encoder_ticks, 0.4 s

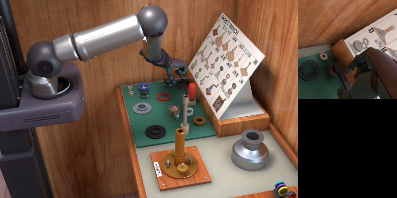R joints 1 75 46 94 35 -39 -78, 573 319 78, 20 -1 -98, 83 53 17, 20, tips 15 23 124, 15 71 126, 6 44 74, -10 41 65, -22 39 60. Torso joints 802. Base. Camera 206 -1041 954, 14 81 -57, 98 -19 -3
2054,2903,2566,3112,2448,1605,1161,20,15,23,124,15,71,126,6,44,74,-10,41,65,-22,39,60,802,0,0,2048

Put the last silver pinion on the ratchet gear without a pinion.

2014,2952,2536,2923,2315,1956,1005,19,15,22,124,15,71,126,6,44,74,-10,41,66,-21,39,59,801,0,0,2048
